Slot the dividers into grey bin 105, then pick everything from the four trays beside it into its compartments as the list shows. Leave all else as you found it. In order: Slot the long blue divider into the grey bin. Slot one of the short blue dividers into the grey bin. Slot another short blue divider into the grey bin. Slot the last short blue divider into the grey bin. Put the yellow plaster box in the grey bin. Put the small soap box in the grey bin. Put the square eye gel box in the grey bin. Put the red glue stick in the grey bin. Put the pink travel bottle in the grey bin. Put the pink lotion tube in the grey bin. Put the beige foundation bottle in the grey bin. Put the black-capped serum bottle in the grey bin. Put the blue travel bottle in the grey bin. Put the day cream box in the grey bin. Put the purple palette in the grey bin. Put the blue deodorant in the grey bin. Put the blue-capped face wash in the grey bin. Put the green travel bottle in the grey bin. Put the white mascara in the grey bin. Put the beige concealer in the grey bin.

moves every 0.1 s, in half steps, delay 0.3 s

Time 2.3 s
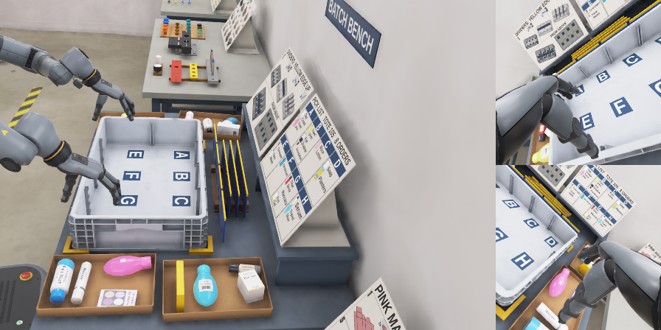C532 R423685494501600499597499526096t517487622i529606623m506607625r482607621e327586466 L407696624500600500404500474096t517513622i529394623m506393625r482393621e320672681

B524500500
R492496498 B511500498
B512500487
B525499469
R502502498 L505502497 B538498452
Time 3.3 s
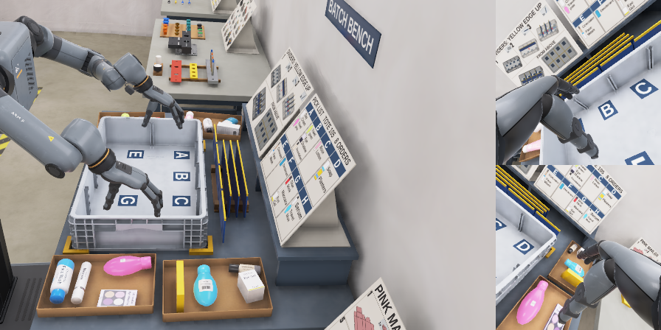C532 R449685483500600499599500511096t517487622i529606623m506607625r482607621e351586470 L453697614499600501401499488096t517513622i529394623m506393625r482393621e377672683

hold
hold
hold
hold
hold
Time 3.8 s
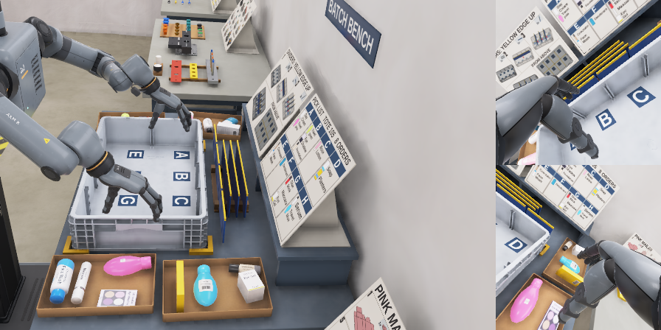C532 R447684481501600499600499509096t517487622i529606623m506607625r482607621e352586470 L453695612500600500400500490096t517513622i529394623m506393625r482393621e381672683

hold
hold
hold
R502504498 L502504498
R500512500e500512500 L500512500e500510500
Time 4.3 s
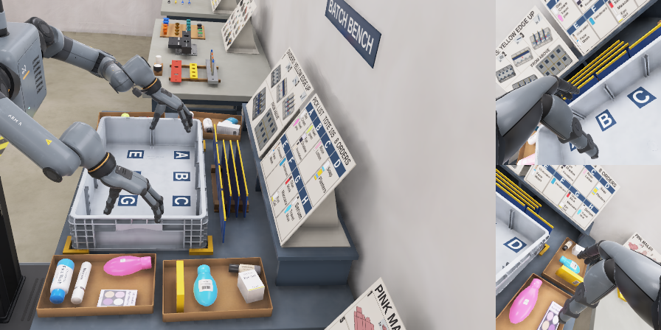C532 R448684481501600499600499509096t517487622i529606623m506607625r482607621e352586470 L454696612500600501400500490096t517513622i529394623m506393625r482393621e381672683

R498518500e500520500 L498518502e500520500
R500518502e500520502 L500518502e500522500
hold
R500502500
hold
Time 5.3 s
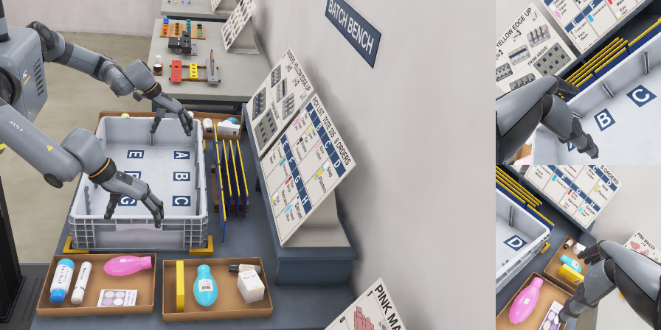C532 R448688481501600499600499509096t517487622i529606623m506607625r482607621e352589470 L454699612500600501400500490096t517513622i529394623m506393625r482393621e381676683

R529544498482488468500t500511501i499488500m500488500r501489500 L521502525t500489501i499512500m500512500r501512500
R543556509477488454500t500511500i499489500m500488500r501488500 L531506535t500489500i499511500m500512500r501512500
R557550531475492445500t500511500i499489500m500488500r501488500 L543506548t500489500i499511500m500512500r501512500
R565534549478500442500t500511500i499488500m500488500r501488500 L551506556t500489500i499512500m500512500r501512500
R570512556483514445500t500511500i499489500m500488500r501488500 L554508561t500489500i499511500m500512500r501512500
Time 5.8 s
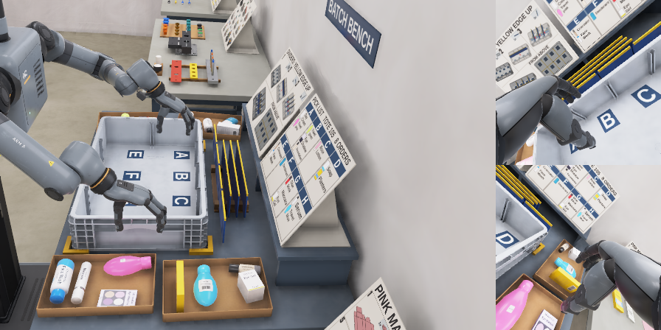C532 R455696480523597488596479518072t517502624i527590625m506591625r483591621e356598463 L459700617500600501400500490072t517498624i527410625m506409625r484410621e380675684

R569494558489528448500t500510500i499488500m500488500r501488500e522698454 L552506561t500490500i499512500m500512500r501512500
R571482558496542460500t500509500i499488500m500488500r501488500 L552506562t500491500i499512500m500512500r501512500
R574476563505552477500t500509500i499494500m500495500r500495500 L556508563498500500500t500491500i499506500m500505500r500505500
R570482566514556503500t500510500i500495500m500495500r500495500 L558510564t500490500i500505500m500505500r500505500e507482506
R564490571521552525500t500503499i500496499 L558512564t500497499i500504499
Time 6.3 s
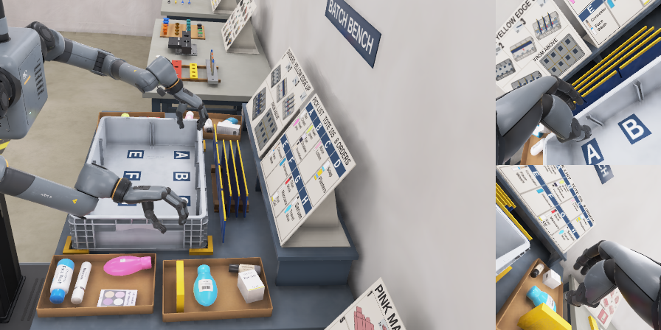C532 R474698493559574468580440508036t517518624i526571625m506571625r485571621e365641452 L472702633499600501400499490037t517482624i526429625m506429625r485429621e380671687

R556498580528532543500t501511497i499490498m500493499 L552516562t501489497i499510498m500507499
R549502584529512553500t500501500i500499500m500499500 L547520557t500499500i500501500m500501500
R541502583531490554500t500507499i500498499m500499499 L536528543t500493499i500502499m500501499
R539502584533474546500t499497501i500504501m500501500 L525532526t499503501i500496501m500498500
R541504585531460535500t500498501 L514526513t499502501
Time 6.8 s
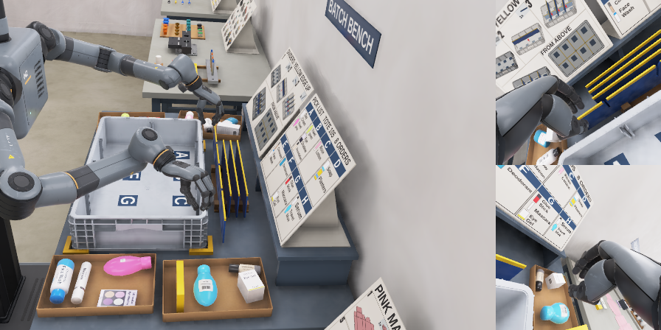C532 R490697513525591467588465468016t517530622i525562624m506564624r486566621e392669471 L487706649499600500400499490016t518470622i525438624m506436624r486434621e382668687

R543512583529452527500e537488535 L505516505
R540534570523454515500 L500508500
R536554553517460506500
R520558529510474500500
R506544510505488497500 L500500500
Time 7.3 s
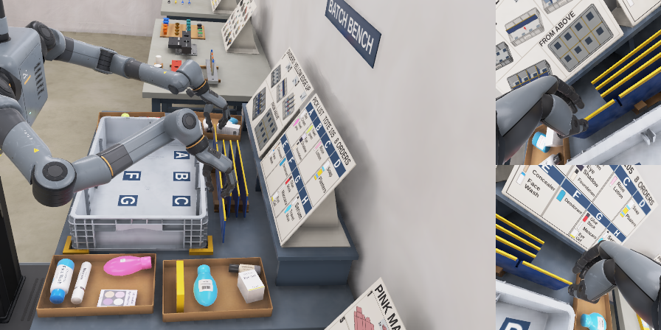C532 R499700534500600493600500494021t517528624i525565625m506565624r486566621e403668481 L491711653499600500400499490021t517472624i525435625m506434624r486434621e383669685

R498526500
hold
R500500500
hold
R500502500 L500502500
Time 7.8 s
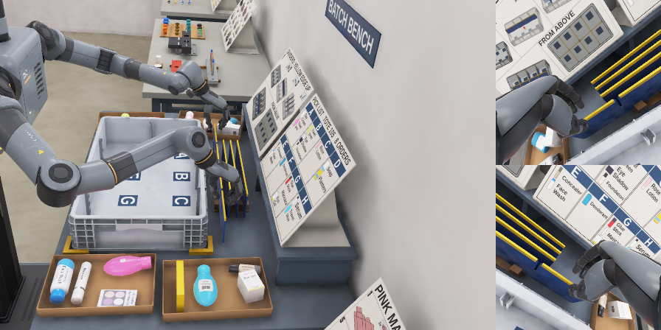C532 R502711539499600499599501510021t517528624i525565625m506565624r486566621e404671485 L491712653499600500400499490022t517473624i525435625m506434624r486434621e383669685

R500516498 L500516500
R500532498 L498532500
R500540500 L500540502
R502538502 L500538500
R500532500 L500532500
R500524500 L500524500
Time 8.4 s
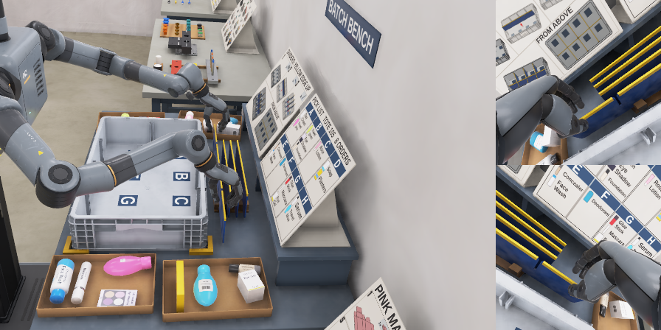C532 R502715539500600499600500510021t517528624i525565625m506565624r486566621e403673485 L491716653499600500400499490022t517472624i525435625m506434624r486434621e382672684

R498514500 L498512500
L498504500
hold
hold
hold
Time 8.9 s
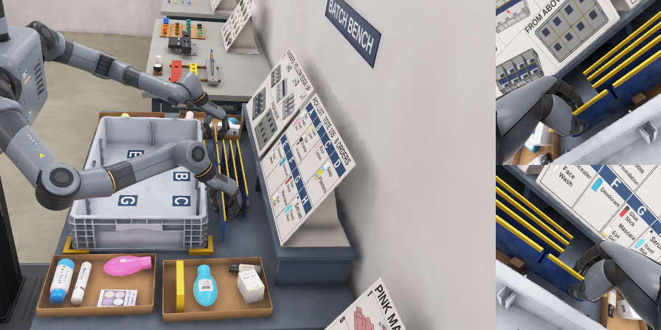C532 R503722539500600499600500510021t517528624i525565625m506565624r486566621e403675486 L491722653499600500400499490022t517472624i525435625m506434624r486434621e382674683

hold
Le499520487
Le494544470
L500500500e492554459
Le494552454
Le497550450
Le497546446
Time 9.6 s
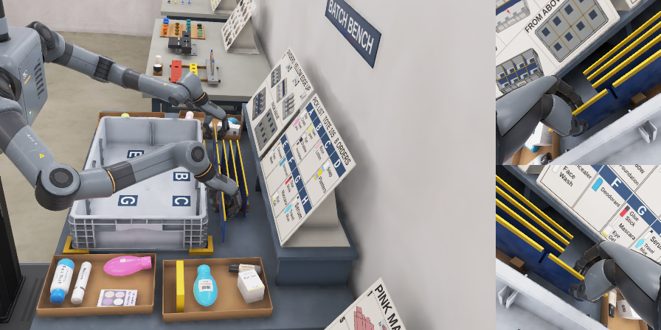C532 R502722539500600499600500510021t517528624i525565625m506565624r486566621e402675486 L491722653499600500400499490022t516472624i525435625m506434624r486434621e381678680

Rt500506500i500495500m500496500r500495500 L500500502t500494500i500505500m500504501r500505500e498536451
R502498500 L502500502e500518471
R502500500t500506500i499494500m500496500r501494500 Lt500494500i499506500m500505500r500506500
R502500500t500505500i499494500m500496500r501494500 Lt500494500i499506500m500506500r500506500
Rt500505500i499494500m500496501r501494500 L500500498t500495500i499506500m500506500r500506500
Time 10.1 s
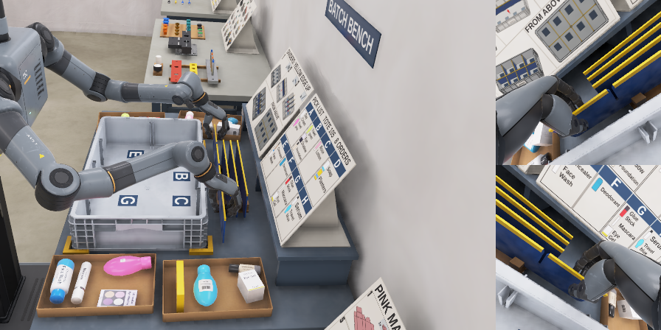C532 R503722539500600499600500510019t517529624i525564625m506564624r486565621e403675486 L491723653499600499400499491019t516471624i525436625m506435625r486435621e380690668

Rt500505499i499494499m500495500r501494500 Lt500494500i499506500m500506500r501506500
Rt500505500i500495500m500495500r500495500 Lt500494499i500505499m500506499r500505500
Rt500501500i500499500m500494500 Lt501491497i500505498m500502499r501506500
R500494500t501509497i500495498m500498499r500497499 L500494500t503480492i499510495m500504497r500504498
R500478500t502520492i499489495m500497497r500496498 L500476500t505470486i499515493m500507496r500506497
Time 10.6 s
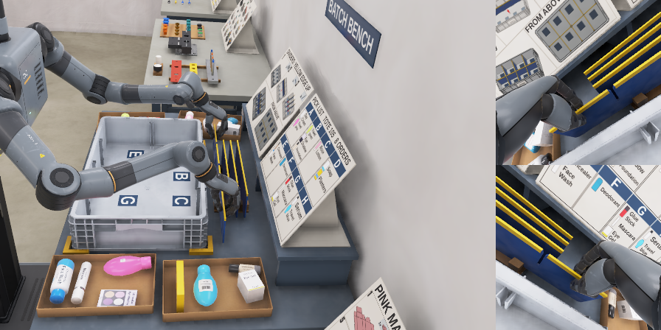C532 R503722539500600499600500510002t517537624i524555625m506556625r487555622e403675487 L491723653499600500400499490002t516463624i524445625m506445625r487445622e380691666

R500454500t504530486i499484493m500494496r500494498 L500452500t505470486i499516493m500507496r501507497
R498428500t504529486i499484492m500493496 L500428500m500508496r500506498
R498408500t504529486i499483492m500492496r500494497e513462486 L498410500i499517493
R498396500r501493497 L498396500
R488396497 L488394499m500507497
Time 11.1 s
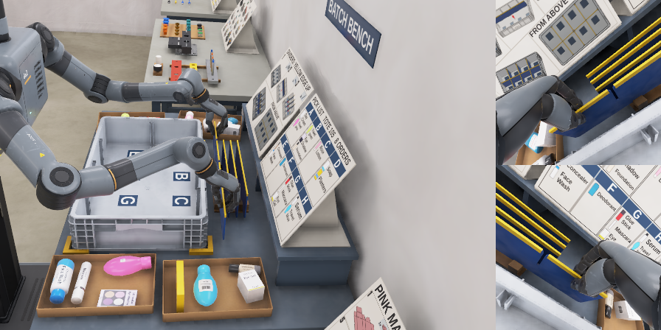C532 R503715539500600499599500510000t517539623i524553625m506554624r487554622e404672485 L491716653499600500400499491000t516461624i524446624m506446624r487446622e382689667

R464408496m500493497r500494497 L464408498
R434430494 L434430494
R406462490 L408464492
R392490489e443498443 L391490491
R388502488e437498443 L388502490
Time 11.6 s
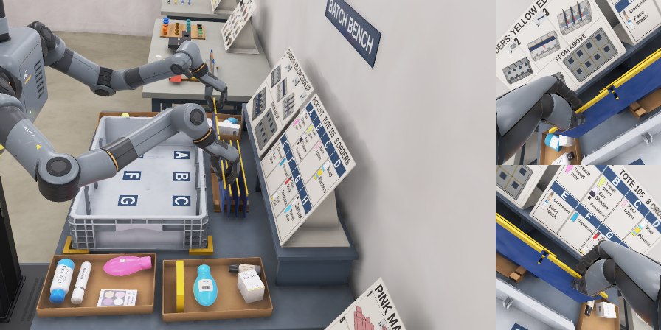C532 R498690539500600500599500510000t517539623i524553624m506554624r487553622e404664479 L486691653500600500400500491000t516461624i524447625m506446624r487447622e384685671

R388504488e434494447 L388504490r501507497
R388504488 L388504490
R402502489 L402502491
R434502494 L434502494
R464504496 L464504498
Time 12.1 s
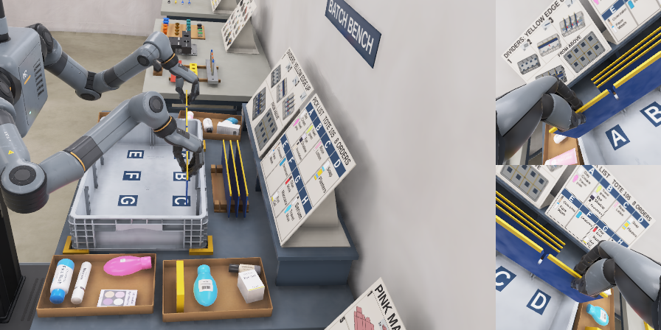C532 R469687536501600500599499510000t517539623i524553625m506554624r487553621e386663464 L458688650500600500400500491000t516461624i524447625m506446624r487447622e364694675

R478506497 L478506499
R478504497 L480504498
R476500497 L476502497
R474500496 L474500498
R477500503500498500500e486532507 L474500498
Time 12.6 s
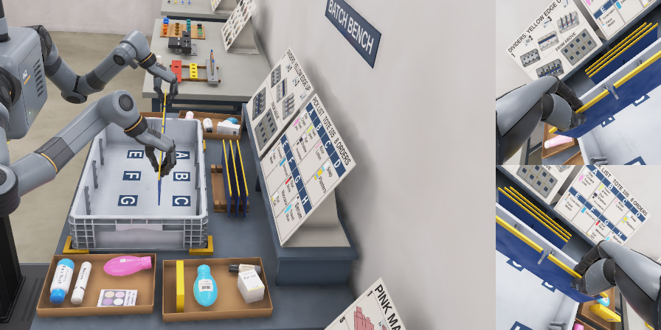C532 R456688535500600500599500510000t517539623i524553625m506554624r487553621e379661460 L444688649500600500400500491000t516461624i524447625m506446624r487447622e357697675

R480498506e486614546 L476500499
R480502498500502500500t506529486e475674595 L478502497
R477508493e465680634 L479508495e487530458
R473512494e460652657 L477510495e491554410
R473516494e457616661 L474514496500500500500e498562367
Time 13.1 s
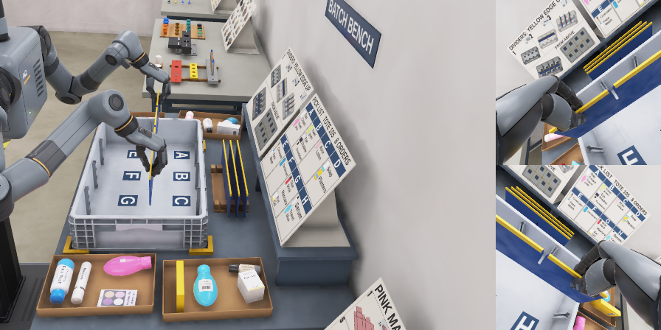C532 R450687535500600500599500511000t516539623i524553625m506554624r487553621e375671463 L438688648499600500400499491000t516461624i524447625m506446624r487447622e352698675

R475514494500502502500e463574633 L478512497e503548365
R486508497e482534574 L486508499e503522421
R496502499 Le501506476
hold
hold
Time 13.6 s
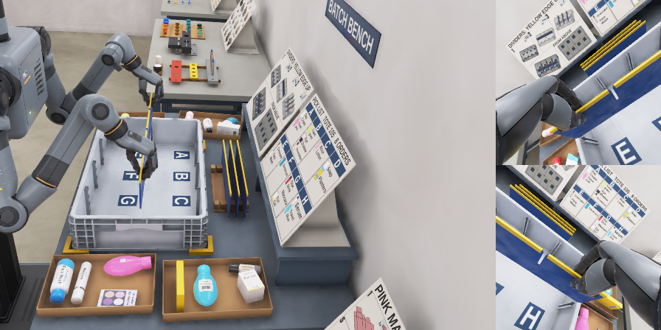C532 R443691534500600501599500510000t517539623i524553625m506554624r487553621e364707502 L431691647500600499400500491000t516461624i524447625m506446624r487447622e349710648

R502514498 L502514502e486498515
R502528498500502500500 L504528501e471500518
R502536500 L503534503m500506498r501508496e465500509
R502536500 L502534502e466502499
R500540498 L500540500
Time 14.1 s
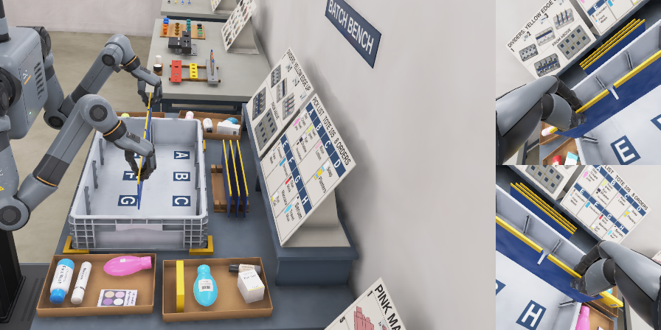C532 R443692534499600500599501510000t517539623i524553625m506554624r487553621e363708503 L431692647499600500400499491000t516461624i524447625m506446624r487447622e348710649

R500546498 L500546500
R500560498 L500560502
R500576500 L500574502
R498580500 L500578502e444496502
R498574498 L500574502e451492510
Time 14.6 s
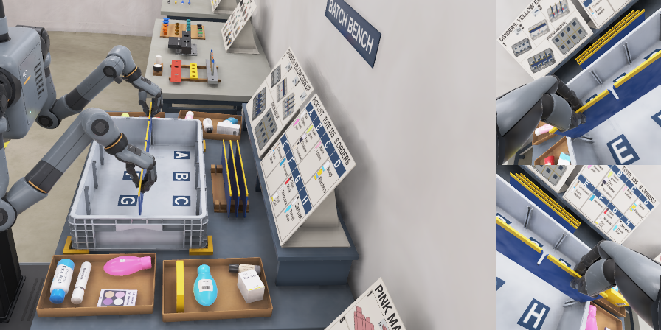C532 R443702534499600500599501510000t517539623i524553624m506554624r487554621e355708501 L431703647499600500400499492000t516461624i524447625m506446625r487447622e339710649

R500556498 L500558502e464494506
R500538498 L500538502
R500520498 L500518502
hold
hold
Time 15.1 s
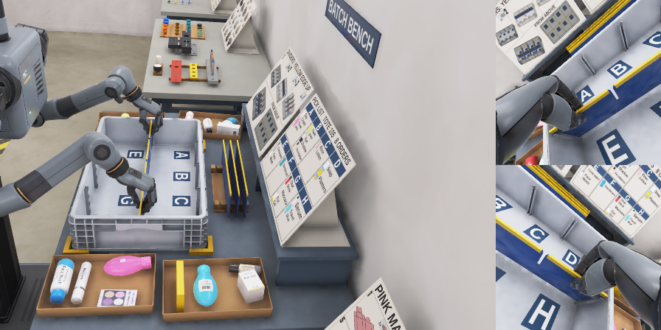C532 R443721534499600500599501510000t517539623i524553625m506554624r487554621e343708500 L431721647499600500400499492000t516461624i524447625m506446625r487447621e327709649

hold
Rt503522491i499487495m500495498r500496498 Lt504477491i499512495m500504498r500505497
Rt501508497i500496498m500498499r500499499 Lt501492497i500504498m500501499r500502499
Rt500499500i500501500m500501500r500501500 Lt500501500i500499500m500499500r500499500
Rt500499500i500501500r500501500 Lt500501500i500499500m500499500r500499500
R500504500500500500500t500499500i500502500m500502500r500502500 Lt500501500i500498500m500498500r500498500
Rt500498500i500502500m500503500r500502500 Lt500502500i500498500m500497500r500498500
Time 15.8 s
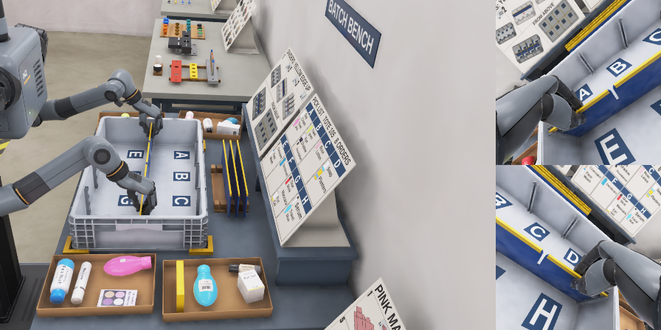C532 R443723534500600500599500510000t517538624i524554625m506554624r487554621e342708500 L431723647500600500400500492000t517462624i524446625m506446625r487446621e326709648

Rt500495500i501507500m500506500r499507500 L500502500t500505500i501494500m500494500r499493500
Rt500492500i501509500m500508500r499508500 Lt500509500i501491500m500491500r499493499
Rt500494500r499508500 Lt500506500r499492500
Rm500504500
Rr500502500 Lr500497500
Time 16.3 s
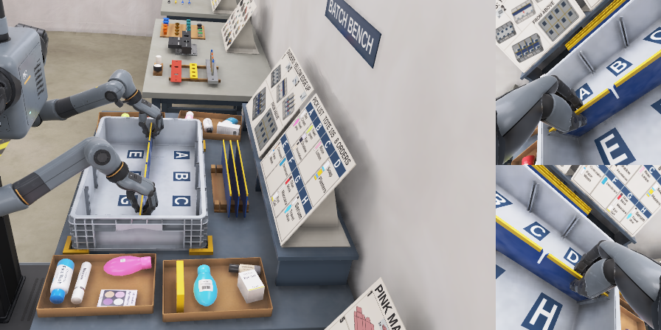C532 R443723534500600500599500510010t517533624i525559625m506560624r486560621e341708500 L431723647499600500400499491010t517467624i525441625m506440625r486441621e325709649

R500500500
R500498500 L500496500
R500484500 L502472498
R502466498 L510446494500500498500
R513448499500500498500 L533428481501500494500
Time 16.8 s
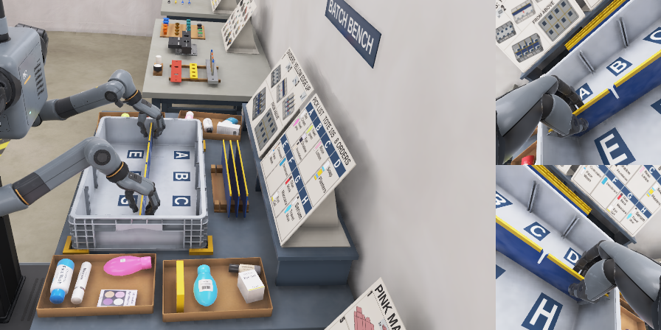C532 R443723534500600500599500510020t517529624i525565625m506565624r486566621e341708500 L431723647499600500400499491020t516472624i525435625m506435625r486435621e325709649

R525434499501500494500 L557426465503500488500
R546436498500500490500 L583448448501500484500
R564448498501500486500 L598478437502500480500
R579464497502500482500 L605494433503500478500e570494499
R585478496503500478500 L607500431501500478500e568488509
